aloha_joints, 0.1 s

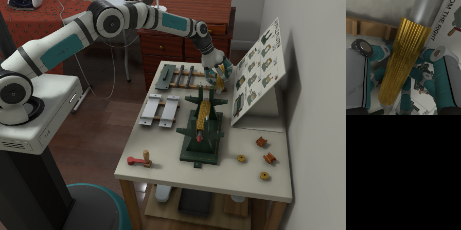R joints -46 67 52 -30 44 100, 677 517 35, 48 0 -88, 71 -59 39, 40, tips 0 -38 146, 28 -2 143, 10 14 139, -11 26 143, -35 -14 146. Torso joints 668. Base. Camera 713 -623 835, -18 72 -67, 98 20 -5
[-0.804, 1.164, 0.905, -0.515, 0.777, 1.752, 0.25, 0.000, -0.038, 0.146, 0.028, -0.002, 0.143, 0.010, 0.014, 0.139, -0.011, 0.026, 0.143, -0.035, -0.014, 0.146, 0.668, 0.000, 0.000, 0.000]

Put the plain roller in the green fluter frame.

[-0.802, 1.142, 0.923, -0.510, 0.780, 1.745, 0.16, 0.000, -0.022, 0.140, 0.013, -0.015, 0.139, 0.011, 0.014, 0.139, -0.016, 0.010, 0.139, -0.016, 0.002, 0.137, 0.668, 0.000, 0.000, 0.000]
